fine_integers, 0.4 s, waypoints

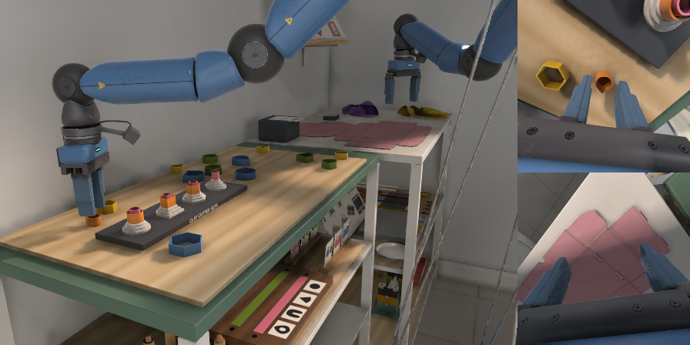R 591 -277 152, 0 0 -100, 0 100 0, 94. L 357 716 49, -1 0 -100, -85 53 1, 34. Base. Camera -490 789 335, 86 -43 -28, -45 -89 -2
59086,-27653,15217,-3,-31409,2,9400,35669,71633,4857,15266,-27389,-43,3375,0,0,0

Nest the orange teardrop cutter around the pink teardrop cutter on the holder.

59098,-27646,15221,-3,-31412,3,9400,35561,71650,2788,15266,-27408,-62,3375,2,-1,-2
